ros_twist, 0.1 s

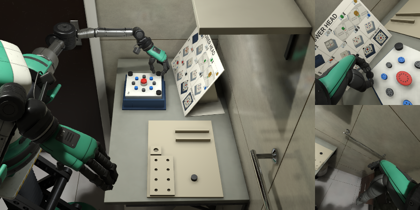R 438 -271 547, 0 0 -100, 100 0 0, 96, tips 15 -12 123, 21 106 124, 4 106 125, -13 107 122, -28 104 102. L 419 657 96, -2 0 -100, -100 1 2, 27, tips 15 -25 124, 23 -67 125, 6 -67 125, -10 -43 56, -22 -42 51. Base. Camera 665 -671 1154, -13 71 -69, 98 19 1

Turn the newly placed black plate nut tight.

right_twist: {linear: {x: 0.000, y: 0.000, z: 0.000}, angular: {x: 0.00, y: 0.00, z: 0.00}}
right_gripper: {position: 0.096}
right_thumb: {thumb_x: 0.000, thumb_y: 0.000, thumb_z: 0.000}
right_index: {index_x: 0.000, index_y: 0.000, index_z: 0.000}
right_middle: {middle_x: 0.000, middle_y: 0.000, middle_z: 0.000}
right_ring: {ring_x: 0.000, ring_y: 0.000, ring_z: 0.000}
right_little: {little_x: 0.000, little_y: 0.000, little_z: 0.000}
left_twist: {linear: {x: -0.001, y: -0.006, z: 0.005}, angular: {x: 0.02, y: -0.02, z: 1.53}}
left_gripper: {position: 0.031}
left_thumb: {thumb_x: 0.000, thumb_y: 0.000, thumb_z: 0.000}
left_index: {index_x: 0.000, index_y: 0.000, index_z: 0.000}
left_middle: {middle_x: 0.000, middle_y: 0.000, middle_z: 0.000}
left_ring: {ring_x: 0.000, ring_y: 0.010, ring_z: 0.023}
left_little: {little_x: 0.001, little_y: 0.003, little_z: 0.022}
cmd_vel: {linear: {x: 0.000, y: 0.000}, angular: {z: 0.00}}
